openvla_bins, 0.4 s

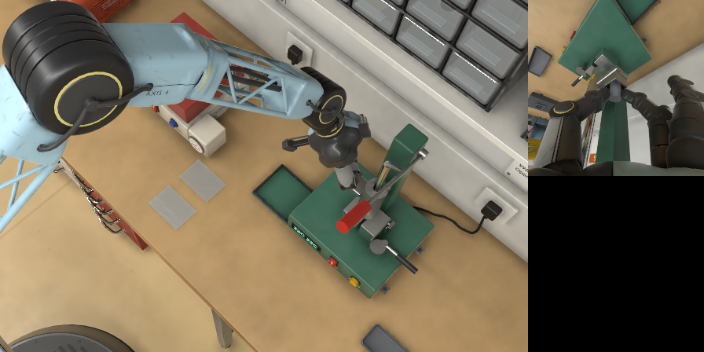R 180 -21 1287, 35 40 85, 0 -90 43, 16, tips 0 -22 175, 30 94 177, 0 17 178, -30 94 177. Camera 2230, 3 -42 -90

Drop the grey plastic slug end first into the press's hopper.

128 128 128 128 128 128 24 128 125 129 128 128 128 128 134 131 128 128 128
